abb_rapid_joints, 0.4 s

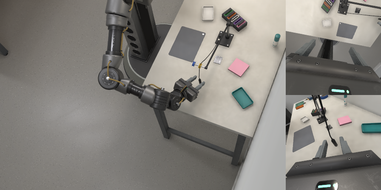R joints 18 65 -27 87 -57 36 26, 468 -380 88, 27 86 -44, 95 -30 0, 40. L joints 143 0 -97 117 -54 43 -142, 316 -23 397, 0 0 -100, 0 -100 0, 110. Torso joints 757. Camera 805 -1070 1712, -31 29 -91, 88 44 -16
T_ROB_R: MoveAbsJ [18.3,64.5,-26.7,87.1,-56.8,35.6,26.1], vmax, fine, tool0;
T_ROB_R: g_MoveTo 39.8;
T_ROB_L: MoveAbsJ [143.1,-0.2,-97.3,117.3,-53.8,42.5,-141.7], vmax, fine, tool0;
T_ROB_L: g_MoveTo 110.0;
Set_torso [757.0];

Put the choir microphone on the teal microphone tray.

T_ROB_R: MoveAbsJ [18.4,64.2,-26.6,87.6,-56.6,34.9,26.4], vmax, fine, tool0;
